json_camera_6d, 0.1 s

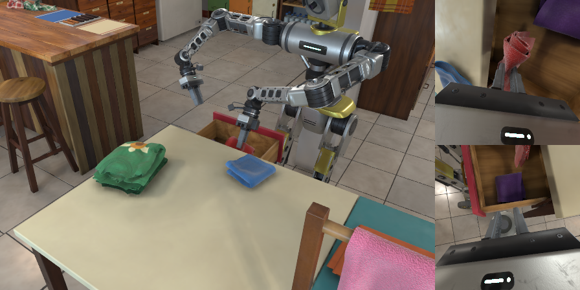R -83 -191 1661, 34 94 5, -54 23 -81, 26. L 92 1 1490, -29 95 10, 46 5 89, 12. Base. Camera 1659, 1 -83 -56
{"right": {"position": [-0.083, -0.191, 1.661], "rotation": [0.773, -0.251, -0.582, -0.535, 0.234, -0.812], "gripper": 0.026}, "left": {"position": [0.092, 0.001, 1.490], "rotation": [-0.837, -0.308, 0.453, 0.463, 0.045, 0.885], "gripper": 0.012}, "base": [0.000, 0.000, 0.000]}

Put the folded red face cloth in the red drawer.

{"right": {"position": [-0.083, -0.192, 1.660], "rotation": [0.773, -0.251, -0.583, -0.535, 0.234, -0.811], "gripper": 0.026}, "left": {"position": [0.085, 0.015, 1.487], "rotation": [-0.836, -0.310, 0.452, 0.455, 0.068, 0.888], "gripper": 0.007}, "base": [0.000, 0.000, 0.000]}
